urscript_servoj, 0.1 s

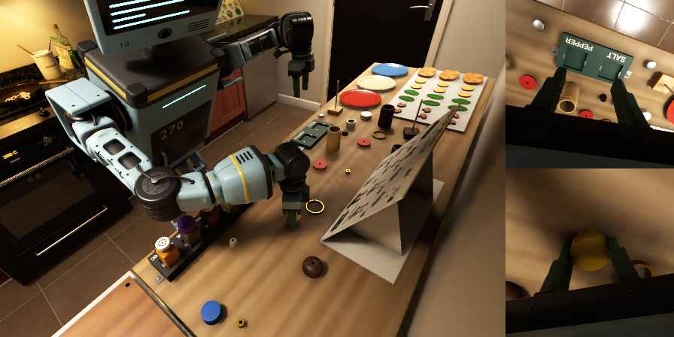R joints 103 10 -84 72 -104 89 -148, 560 -20 858, 1 0 -100, -50 87 0, 44. L joints 133 84 -86 130 -76 104 -127, 344 379 1041, 1 0 -100, -9 100 0, 58. Torso joints 414. Base. Camera 843 -455 1479, -53 56 -64, 77 62 -10
servoj([1.7950, 0.1665, -1.4609, 1.2582, -1.8168, 1.5574, -2.5866]) # right
rq_move(153) # right
servoj([2.3144, 1.4657, -1.5076, 2.2757, -1.3236, 1.8110, -2.2116]) # left
rq_move(120) # left
set_torso([0.414])
set_base([0.000, 0.000, 0.0000])

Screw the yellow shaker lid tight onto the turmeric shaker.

servoj([1.8265, 0.2084, -1.4398, 1.3143, -1.7906, 1.5955, -2.5595]) # right
rq_move(173) # right
servoj([2.3146, 1.4651, -1.5074, 2.2763, -1.3232, 1.8111, -2.2103]) # left
